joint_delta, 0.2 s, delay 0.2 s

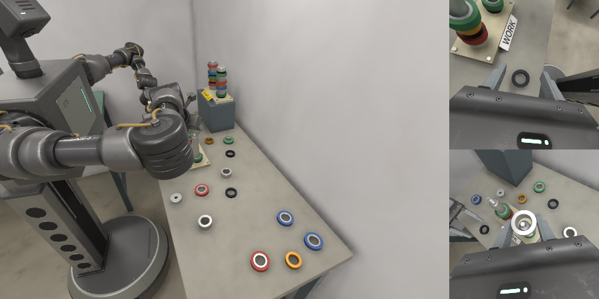R joints 99 25 -92 121 -51 -19 -56, 513 14 203, 38 60 -71, 85 -53 0, 47. L joints 92 65 -123 141 -23 -12 -110, 352 186 65, 16 -69 -71, -97 -23 0, 71. Torso joints 698. Base. Camera 457 -729 667, 19 76 -62, 97 -23 1

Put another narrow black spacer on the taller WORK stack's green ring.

R466490491493518474469491 B500500500
